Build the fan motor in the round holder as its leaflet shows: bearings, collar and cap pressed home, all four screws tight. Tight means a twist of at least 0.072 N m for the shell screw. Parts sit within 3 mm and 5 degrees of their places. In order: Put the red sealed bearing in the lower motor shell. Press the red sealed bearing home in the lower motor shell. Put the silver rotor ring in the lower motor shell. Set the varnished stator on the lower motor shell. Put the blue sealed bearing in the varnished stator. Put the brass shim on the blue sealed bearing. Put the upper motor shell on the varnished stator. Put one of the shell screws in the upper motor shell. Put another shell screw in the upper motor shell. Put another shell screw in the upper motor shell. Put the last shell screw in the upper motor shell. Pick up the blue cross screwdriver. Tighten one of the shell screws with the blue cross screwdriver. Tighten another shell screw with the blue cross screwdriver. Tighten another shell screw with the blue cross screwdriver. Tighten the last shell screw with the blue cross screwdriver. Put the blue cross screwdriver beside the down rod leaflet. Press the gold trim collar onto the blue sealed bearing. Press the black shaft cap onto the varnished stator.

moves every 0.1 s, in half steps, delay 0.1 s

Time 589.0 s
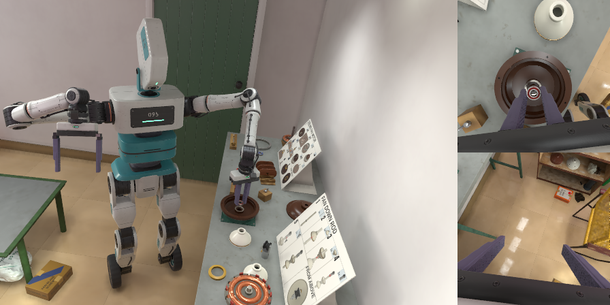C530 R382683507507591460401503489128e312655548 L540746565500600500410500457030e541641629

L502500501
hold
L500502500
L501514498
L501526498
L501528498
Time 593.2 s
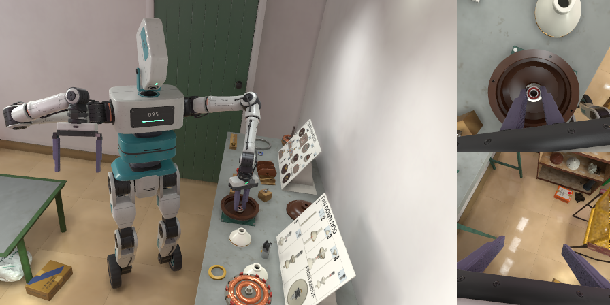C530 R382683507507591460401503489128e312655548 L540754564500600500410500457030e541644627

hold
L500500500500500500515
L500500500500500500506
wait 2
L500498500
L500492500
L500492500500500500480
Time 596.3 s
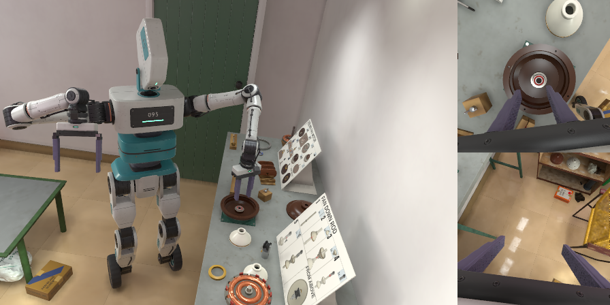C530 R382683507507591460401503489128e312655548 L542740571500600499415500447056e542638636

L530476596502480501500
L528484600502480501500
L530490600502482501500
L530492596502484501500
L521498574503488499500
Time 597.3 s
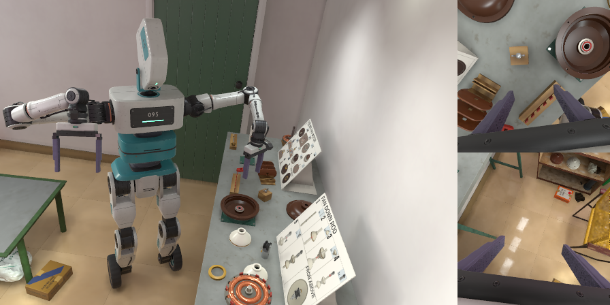C530 R382683507507591460401503489128e312655548 L554733610499600500431499428088e545655683

L510500536502496501500e484470524
L509498528500496500500e484462519
L504500515e491480509
hold
hold
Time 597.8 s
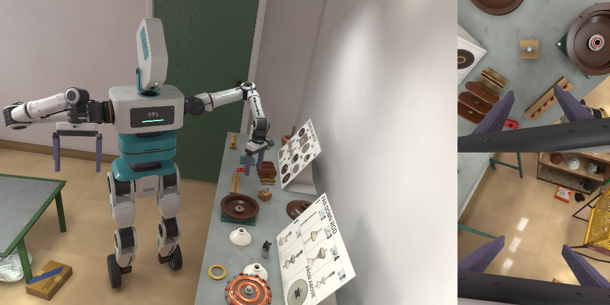C530 R382683507507591460401503489128e312655548 L556733616500600500433500426088e542651688

hold
L502500501
L511498505501498498500
L525494512502496496500
L543490522502496496500e494494508
L557486533503494495500e491492514
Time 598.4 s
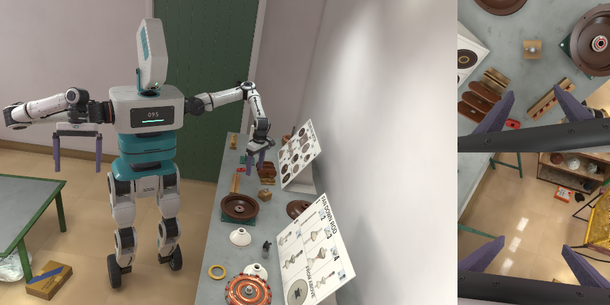C530 R382683507507591460401503489128e312655548 L558733617501600501434501425088e542650689

L572480545503492493500e489486515
L585476560504490491500e484482521
L593472579502486490500e480486528
L595468598502484490500e475486535
L595466618502482490500e472486536
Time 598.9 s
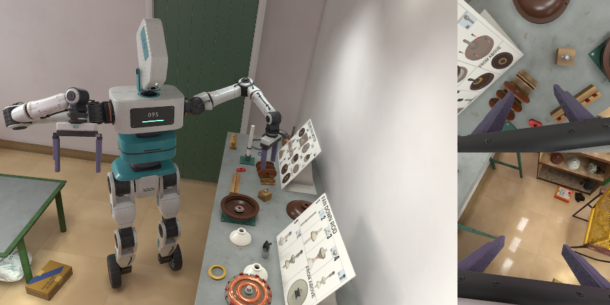C530 R382683506507591460401503489128e312655548 L579727631507600503441507419088e538647694

L588468637503480493500e471496539
L577472656503478493500e466500544
L561480670501476494500e463502547
L541490681500474496500e459510549
L519502686500476500500e460518548
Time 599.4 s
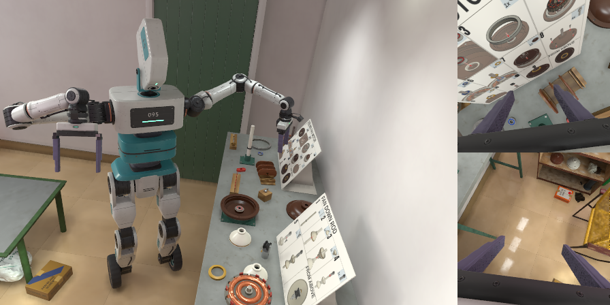C530 R382683507507591460401503489128e312655548 L601719670512599506458510410088e529646706

L497516684499476502500e461526546
L477530675498476504500e463530542
L462540661497478505500e462532538
L451548643497482507500e468532531
L443554621497484507500e469534528
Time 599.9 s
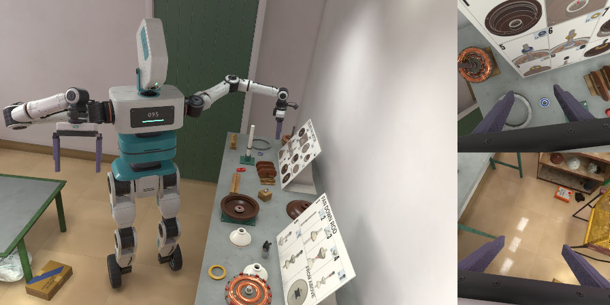C530 R382683507507591460401503489128e312655548 L599725718509600505479506402088e519653718

L442552601497486507500e474532523
L445548580497488507500e481528517
L455542558497492507500e484526510
L466530539498494504500
L478518523
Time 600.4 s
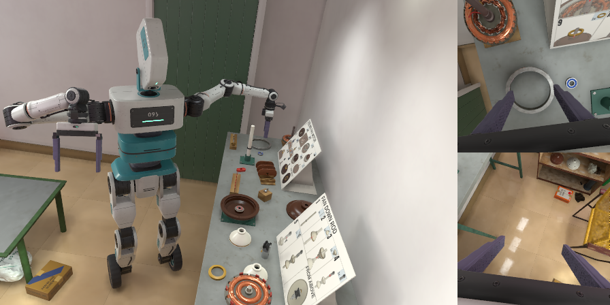C530 R382683507507591460401503489128e312655548 L585739744501600500491500400088e512662723

L491508509501500503500
hold
hold
hold
L496522500
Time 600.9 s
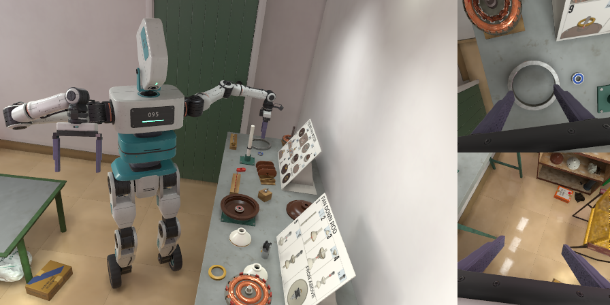C530 R382683507507591460401503489128e312655548 L582741747500600500492500400088e511663724

L493546501
L492564503
L492570503
L495560502
L500542500500500500540
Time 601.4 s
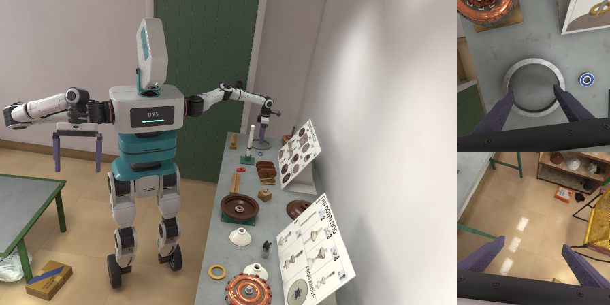C530 R382683507507591460401503489128e312655548 L580754747500600500492500400088e511670724

L503520499
L500506500
hold
hold
hold
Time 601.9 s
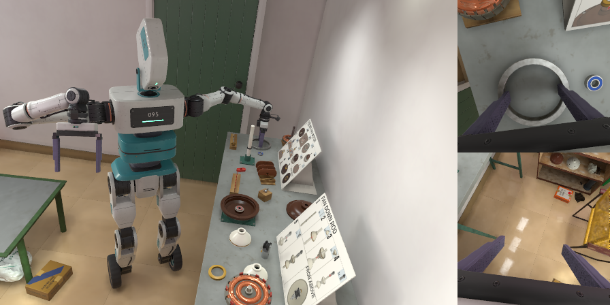C530 R382683507507591460401503489128e312655548 L580760747500600500492500400106e512673723

hold
hold
hold
hold
hold
L500500500
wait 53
L500478500
L500452500
L500428500
L502416492501502498500
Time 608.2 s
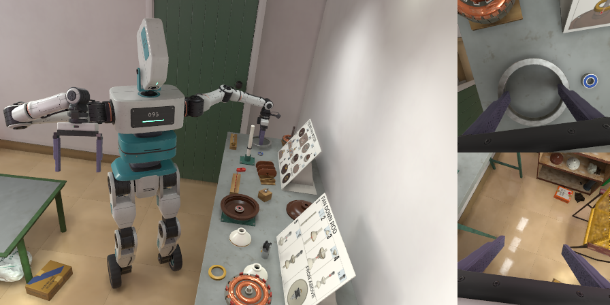C530 R382683507507591460401502489128e312655548 L580753747499600500492500400106e511670724

L510418465501510498500
L517430435498518499500
L522448411497518501500
L523464400500514500500
L522476393500514500500
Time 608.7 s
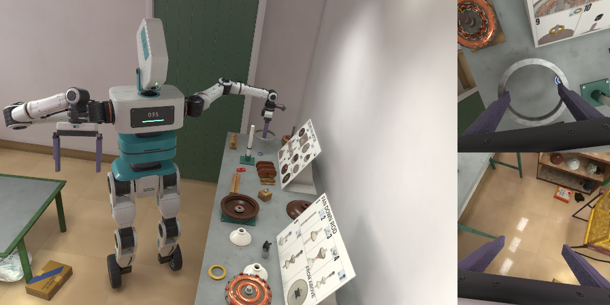C530 R382683507507591460401502489128e312655548 L584736732500600500480500402106e509660725

L520480392498514499500
L516484390498512499500
L510486390500512500500
L502488388500514500500
L496490390498514499500
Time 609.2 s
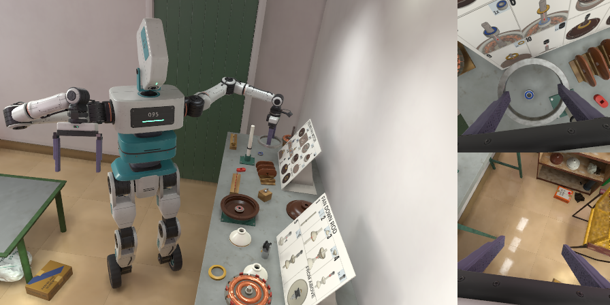C530 R382683507507591460401502489128e312655548 L588732702500600501468501405106e515657721

L491492392497514501500
L486492389497514501500
L480494391500514500500
L476494391500514500500
L471494393497514501500
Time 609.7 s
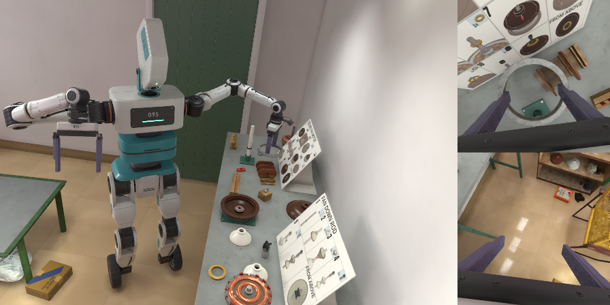C530 R382683507507591460401502489128e312655548 L584731672501600501456501410106e522657716

L468496394497514501500
L465498395500514500500
L463498394500514500500
L461496395499514502500
L458496396497514501500
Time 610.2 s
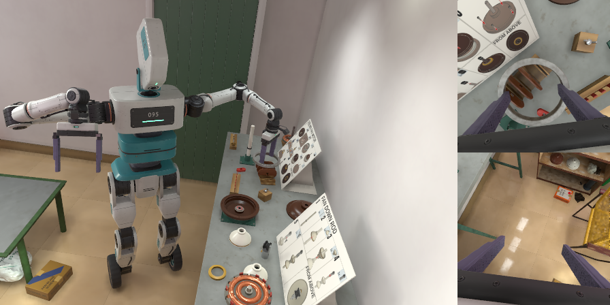C530 R382683507507591460401502489128e312655548 L575731643500600501445501417106e532659706

L457498398498514499500
L457500398500514500500
L455502397499514502500
L455502399497514501500
L455502399497514501500
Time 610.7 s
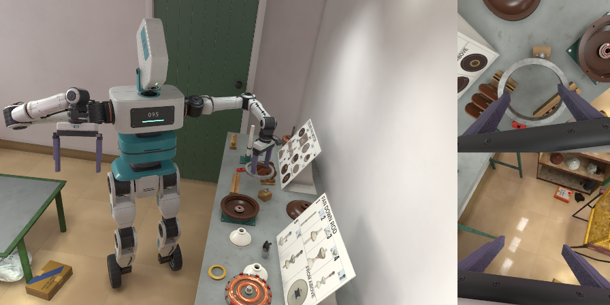C530 R382683506507591460401502489128e312655548 L563732615500600501435501424106e543666689

L455504399500514500500
L455508399500514500500e523526409
L455512399498512499500
L456516402498512499500
L455522404499514502500
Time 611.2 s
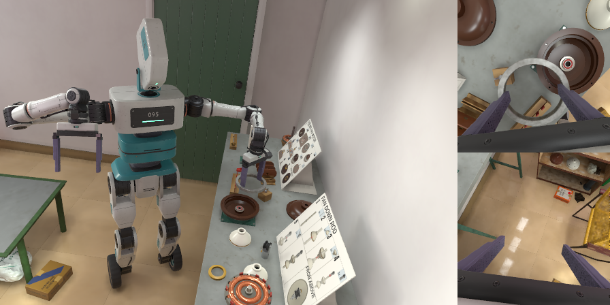C530 R382683507507591460401502489128e312655548 L551735588500600501426501433106e550674665

L457526409497514501500
L461528418498512499500
L470524437498508499500
L480516458498506499500
L490508480
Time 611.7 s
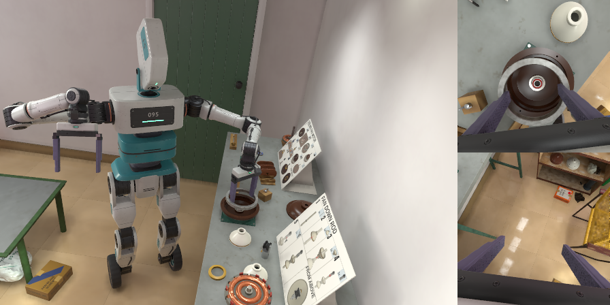C530 R382683506507591460401503489128e312655548 L541742566500600500419500441106e548681642

L496500494
hold
hold
hold
hold
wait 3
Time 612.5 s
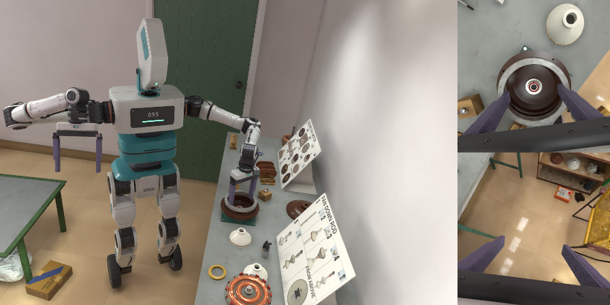C530 R382683506507591460401503489128e312655548 L540743565500600500419500442106e548682639

hold
L500510500
L500522500
L500524500
L500518500
L500516500
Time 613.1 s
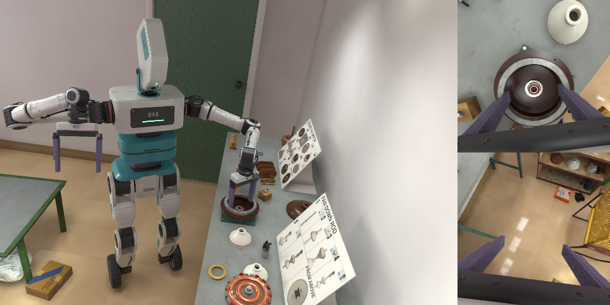C530 R382683506507591460401503489128e312655548 L540748564500600500419500442106e548683639

L500512500e500500500
L500506500e501494498
L500504500500500500500
hold
hold
hold
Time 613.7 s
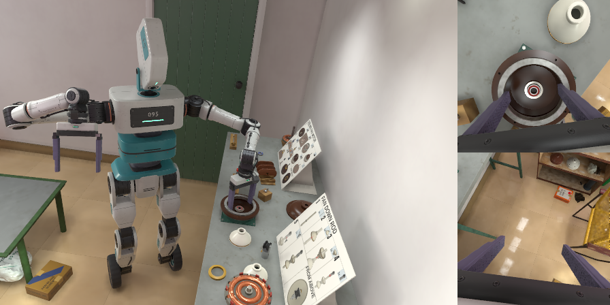C530 R382683507507591460401503489128e312655548 L540750564500600500419500442106e547683639

L500504500500500500490
L500504500500500500490
L500504500500500500490
L499502502500500500490
L499500502
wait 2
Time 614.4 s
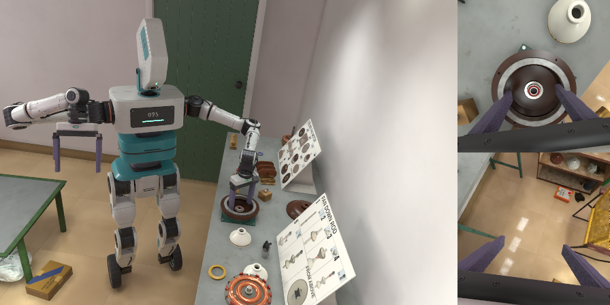C530 R382683507507591460401503489128e312655548 L540750565500600500419500442090e547683639

hold
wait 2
L500478500500500500460
L502456505500498500460
L511440527500492500460
L523438555500484500500
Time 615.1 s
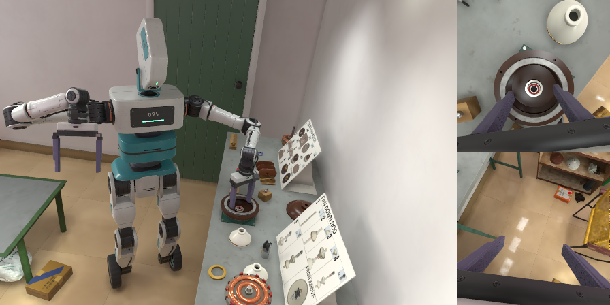C530 R382683506507591460401503489128e312655548 L540746565500600500419500441088e548682640

L531448579500482500468
L534464591501486503500
L536474597501486503500
L540480598502486501500
L539484600502488501500
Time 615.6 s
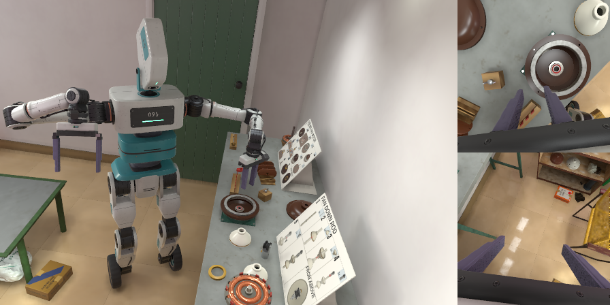C530 R382683507507591460401503489128e312655548 L548733586500600499428499431045e550675661

L539486600502488501500
L539488600502488501500
L539490600502488501500
L539490600500488500500
L539492600500486500500
